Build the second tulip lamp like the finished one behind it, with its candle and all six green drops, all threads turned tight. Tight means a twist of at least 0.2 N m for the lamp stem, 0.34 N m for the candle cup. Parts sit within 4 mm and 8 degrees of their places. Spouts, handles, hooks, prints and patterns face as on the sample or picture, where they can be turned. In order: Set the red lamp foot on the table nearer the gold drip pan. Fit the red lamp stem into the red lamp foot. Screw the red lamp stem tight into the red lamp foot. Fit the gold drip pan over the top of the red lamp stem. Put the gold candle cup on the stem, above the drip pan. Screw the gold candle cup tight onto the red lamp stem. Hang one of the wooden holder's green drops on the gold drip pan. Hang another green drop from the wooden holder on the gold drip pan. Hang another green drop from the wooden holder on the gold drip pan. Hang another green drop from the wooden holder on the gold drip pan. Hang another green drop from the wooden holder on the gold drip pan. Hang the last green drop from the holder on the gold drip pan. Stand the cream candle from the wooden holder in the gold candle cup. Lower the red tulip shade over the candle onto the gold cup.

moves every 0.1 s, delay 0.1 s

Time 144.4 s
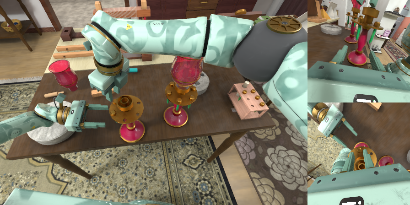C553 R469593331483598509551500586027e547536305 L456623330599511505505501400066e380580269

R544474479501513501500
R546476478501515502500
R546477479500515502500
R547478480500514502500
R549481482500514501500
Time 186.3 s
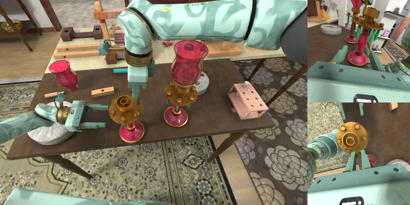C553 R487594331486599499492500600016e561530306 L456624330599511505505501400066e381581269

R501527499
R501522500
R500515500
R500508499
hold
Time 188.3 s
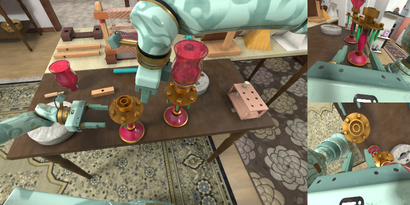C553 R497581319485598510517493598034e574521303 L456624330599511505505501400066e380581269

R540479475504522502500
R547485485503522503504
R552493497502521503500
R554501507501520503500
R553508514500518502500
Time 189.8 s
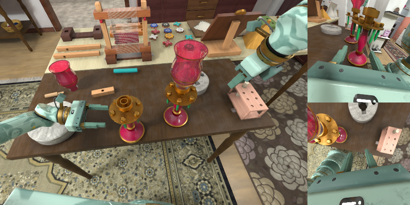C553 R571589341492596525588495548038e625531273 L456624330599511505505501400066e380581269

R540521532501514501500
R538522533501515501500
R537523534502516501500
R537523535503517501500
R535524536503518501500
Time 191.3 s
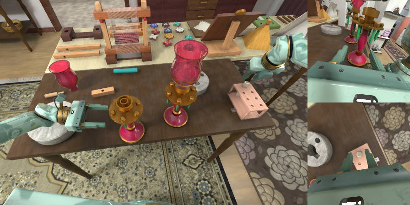C553 R610620378504594534599500487038e610552288 L456624330599511505505501400066e380581269

hold
R500508499
R500515499
R500518500
R500518501500501500500
R500517500
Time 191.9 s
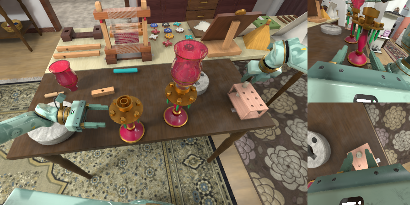C553 R610626378504594534599500487038e607556289 L456624330599511505505501400066e380581269

R500514499
R500509499
R500504500
hold
R500501500
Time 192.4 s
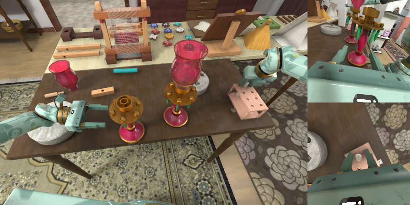C553 R610631378504594534599500486038e606558290 L456624330599511505505501400066e380581269

R500501500500500500463
hold
hold
hold
hold
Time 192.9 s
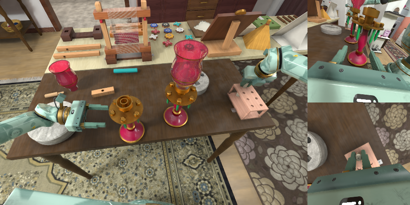C553 R610631378504594534599500486017e606558290 L456624330599511505505501400066e380581269

hold
R500486500
R500470500
R501456499
R498449498
R490449492498497501500
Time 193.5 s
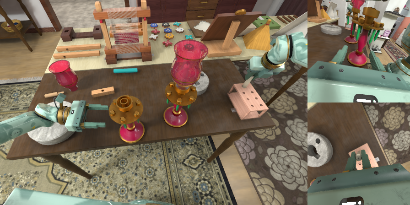C553 R610617378505594535599500486017e610552288 L456624330599511505505501400066e380581269

R480455483497495500500
R470465474496493500500e516470486
R462473468495491500500
R459478465495490500500
R458480464495490500500
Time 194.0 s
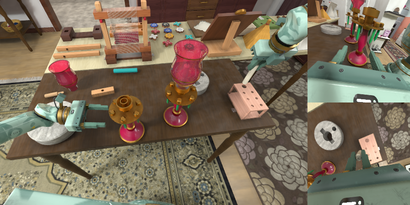C553 R596596366501595530600499498017e618536282 L456623330599511505505501400066e380581269

R457481464495489501500
R456482465496489501500
R455483466497488501500
R455484466498488501500
R454484466499488501500
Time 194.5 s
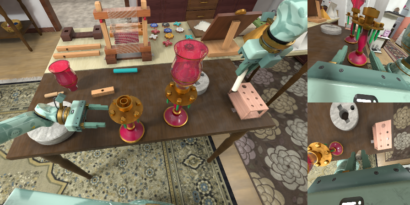C553 R573586347496597524598500518017e621529278 L456623330599511505505501400066e380581269

R454485466499488501500
R453486467499487501500
R453486467499487501500
R451487469500487501500
R450487472501487501500
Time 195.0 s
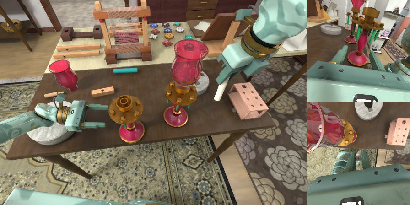C553 R549578330490597522592501539017e618524280 L456623330599511505505501400066e380581269

R447488476501487501500
R445489480501487501500
R444491485501487502500e463486522
R443492491501488502500e459488522
R442494498501489502500
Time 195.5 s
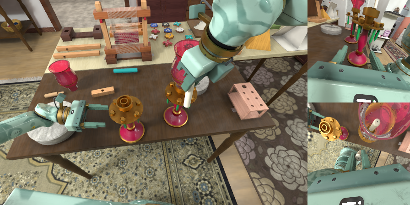C553 R521571319484596521580500560017e603518291 L456623330599511505505501400066e380581269

R441496504502489502500
R442497509502489503500
R443498512502490503500
R443500514503491502500
R446503514503491502500
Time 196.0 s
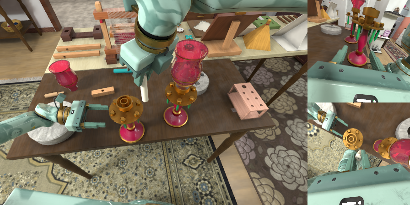C553 R490569323477595520567501574017e577517301 L456624330599511505505501400066e380581269

R460512510502493502500
R477518506
R492514503501499501500
R498506501
hold
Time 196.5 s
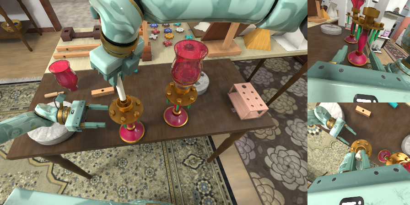C553 R476574327474595520561500579017e561521304 L456624330599511505505501400066e380581269

hold
hold
hold
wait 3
R501507500501500501500
R501512500
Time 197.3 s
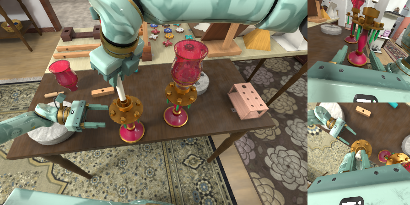C553 R476576327474594521561500579017e562522304 L456624330599511505505501400066e381581269

R501512501
R501510501
R501510500
R500510499
R500508499
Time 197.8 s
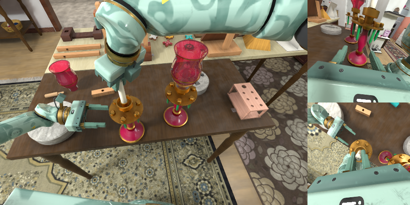C553 R476580327473594521561500579017e562525305 L456624330599511505505501400066e380581269

hold
R500506500
hold
hold
R500509500
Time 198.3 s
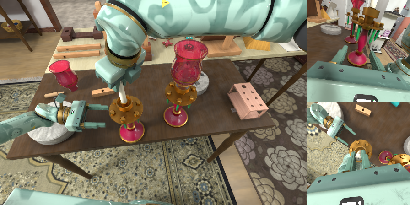C553 R476580327473594521561500579017e562525305 L456624330599511505505501400066e380581269

R500513500
R500515500
R500515500
R500515500
R500516500
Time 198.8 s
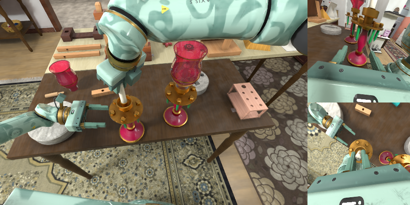C553 R476582328473594522561500579017e562526306 L456624330599511505505501400066e380581270

hold
hold
R500509500 L491498510495498506511
R500504500499500499519 L482494521489496512526
R499503500 L473489529485493517500
L468486533483490521512
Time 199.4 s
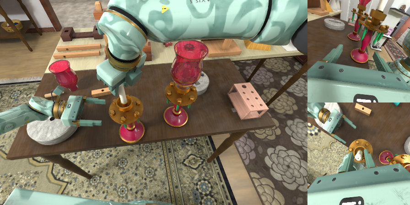C553 R476583327473594521561500579036e562526305 L451622335597523507509491401092e379577270

R500499499 L465484535482487523500
R501498499 L464482536482485523506
R501492500 L463480537483483522500
R500484500 L463478537485481521500
R500475500 L463477536487480521500
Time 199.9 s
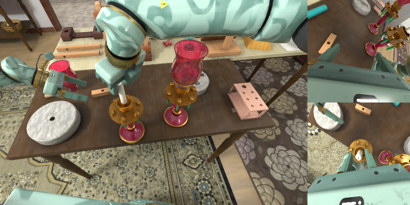C553 R476580327474594521561500579036e562525305 L432611354576563517542471414110e374560276

R500471499 L463478536488478520500
R500475500 L463481537490476519500
R500483500 L462486538491475519500
R500492499 L461493540493474518500
R500497499 L461499541495473517500
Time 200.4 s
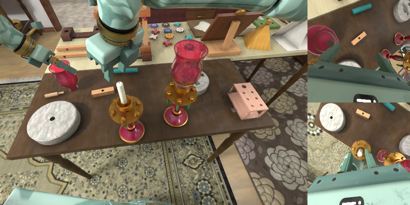C553 R476568327474594521561500579036e562518303 L411601374540588527582479447110e378552287

L462505540498472516500
L465510537500474514500
L476518525500482510500
L488523513501490505500
L497519504
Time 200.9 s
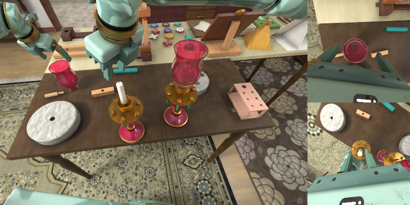C553 R476567327474594521561500579036e562517303 L394605391507594533599498486110e390550300

L500509501500499501500
hold
R501501500 L501503499
hold
hold
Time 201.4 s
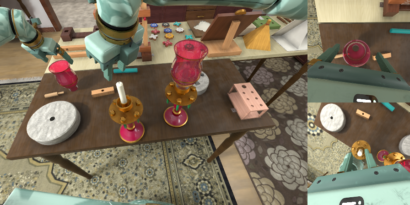C553 R476567327474594521561500579036e562517303 L394609392505594534599499488110e392552302

hold
L500510499
L499520498
L499525498
L500522499501500500500
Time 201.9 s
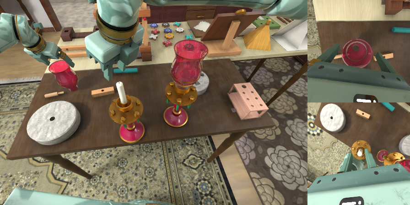C553 R476567327474594521561500579036e562517303 L393614392505594534599499488110e392554302

L501513500
L501505500
hold
L500501499
L500501499500500500494
hold
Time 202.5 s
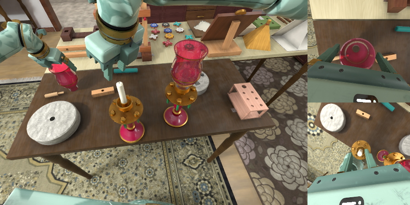C553 R476567327474594521561500579036e562517303 L393618392505594535599499488110e393557301

L500501500500500500494
hold
L500501500500500500494
hold
L500500499500500500494
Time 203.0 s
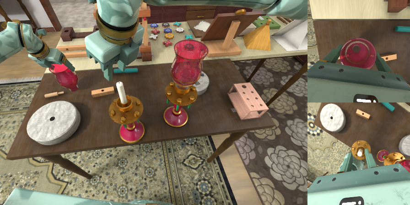C553 R476567327474594521561500579036e562517303 L393619392505594535599499488092e393557302

hold
hold
hold
L500500500500500500494
R502501498 L500498500
R512503494500503500500 L500487500
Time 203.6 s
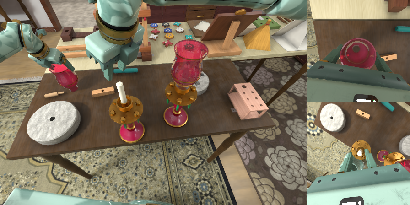C553 R476567327474594521561500579036e562517303 L393619392505594534599499488090e393557301

R525505490499506500500 L501473499
R537507486498509500500 L504460497500501500500
R545509483498512500500 L507453494
R549510483498513500500 L512452490500502500500
R550511483498512500500 L517454486500503501500
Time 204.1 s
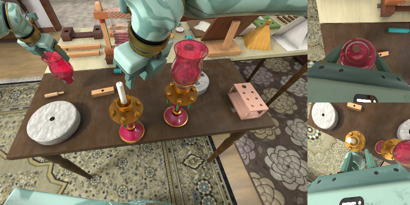C553 R496571320477595523574502567036e580517301 L396598390505594534599500487090e388548299

R551512485499512499500 L523460482499504501500
R551512487499512499500 L528465479499505500500
R552513491499511499500 L531469477499505500500
R552514494500510498500 L531472475499505500500
R552516496500510498500 L532472475498506500500
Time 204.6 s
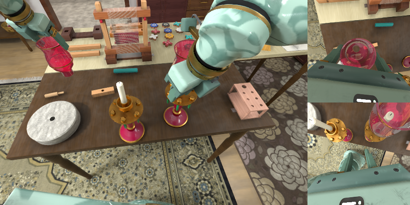C553 R520576315482595526585502552036e599520293 L409581380506594533598501480090e383541295

R551518498500510499500 L532471476499507500500
R550520498500511499500 L532470478500507500500
R549522498501511499500 L532470478500507500500
R548523497501511499500 L531469478500507500500e504481503
R548524497501511499500 L531467479500508500500
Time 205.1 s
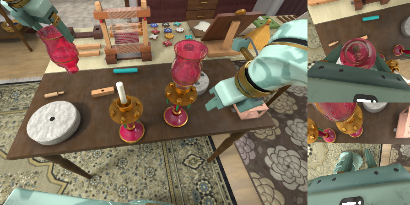C553 R546586314488595530594501535036e620527278 L425565368509594532595501468090e382535293

R546525497501512499500 L530466480500508500500
R544525497501511499500 L530466480501508501500
R536521496501509500500 L530468479501508500500
R526515497501507500500 L531469478501508500500
R514509498501504499500 L532472477500507500500
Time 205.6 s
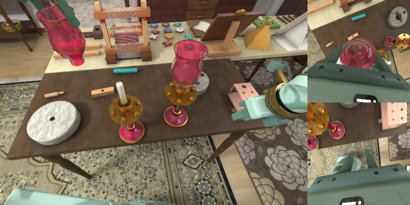C553 R568598313494594533599501516036e633535260 L441547357513594531589502455090e385526295

L533476476500507500500
R500501500 L535480474500506499500
L537485472500506499500
L538491471500505499500
L538496470500504498500
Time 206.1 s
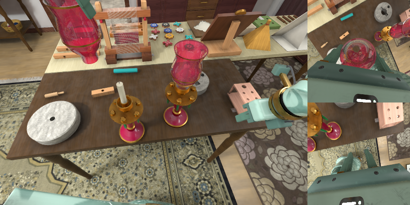C553 R571599313496594534599499514036e634537257 L460536344517594530583502445090e392518299

L538499469499503498500
L536502470499503498500
L528509477499503498500
L517514486
L507511494
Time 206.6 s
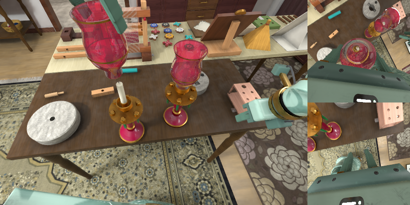C553 R571599313496594534599500514036e634537257 L477537330522594528580499440090e400517305

L502505498
hold
hold
L500510499
L500521499
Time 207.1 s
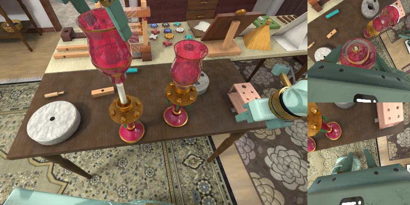C553 R571599313496594534599499514036e634537257 L479539329522593528580499440090e401518306

L500529499
L500531499
L500532499
L500531499
L500528499
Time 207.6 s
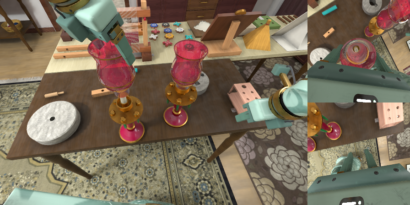C553 R571599313496594534599500514036e634537257 L479556329522593528580499440090e399528307

L500524499
L500514499
hold
hold
hold
hold
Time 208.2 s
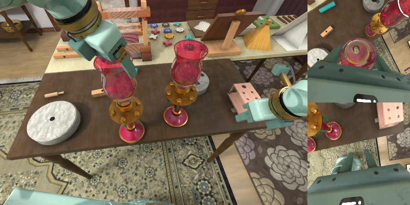C553 R571599313496594534599499514036e634537257 L479563329522594528580499440090e398532307

L500505500
L499509500
L499510500
L500508499
L500508499499500501500
L500509499
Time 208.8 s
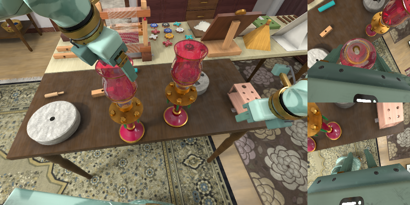C553 R571599313496594534599499514036e634537257 L479566329522594528580499440090e398534307

L500506499500500500500
hold
hold
hold
L500502500500500500520
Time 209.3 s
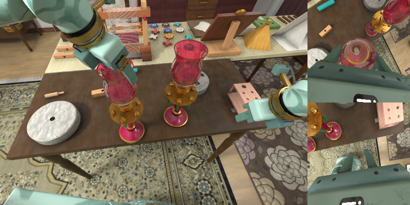C553 R571599313496594534599499514036e634537257 L479568329521594528580499440090e398535307

hold
hold
hold
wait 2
L500499500
L500491500
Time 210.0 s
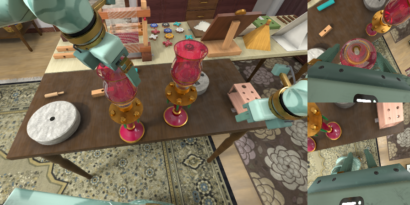C553 R571599313496594534599499514036e634537257 L479568329521594527580499440110e398535307

L500481499
L499474499
L497472499
L488475495
L476480490
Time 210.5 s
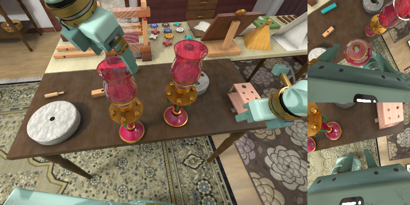C553 R571599313496594534599500514036e634537257 L477555328521594527580499440110e397528306

L464489485
L457497481
L455501480
L458502481
L466502485
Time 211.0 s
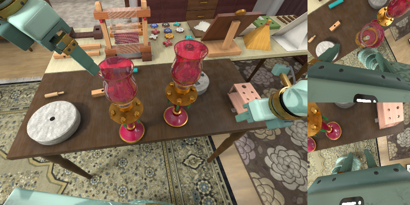C553 R571599313496594534599500514036e634537257 L458552320522594528580499440110e383529293

L476502489
L487502494
L495501498
L499501500
hold
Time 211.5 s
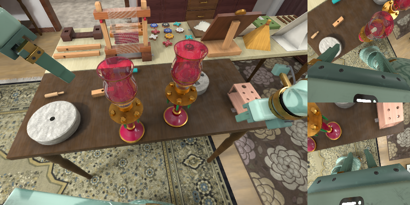C553 R571599313496594534599500514036e634537257 L449552316521594528580499440110e374531281

hold
hold
hold
hold
hold
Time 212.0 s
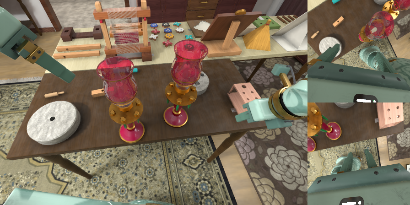C553 R571599313496594534599499514036e634536257 L449552316521594528580499440110e374531282

hold
hold
hold
hold
hold
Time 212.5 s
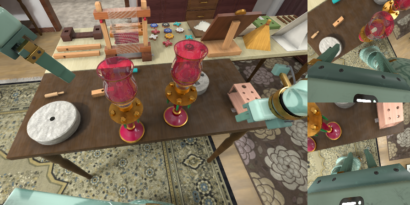C553 R571599313496594534599499514036e634536257 L449552316521594528580499440110e374531282

done
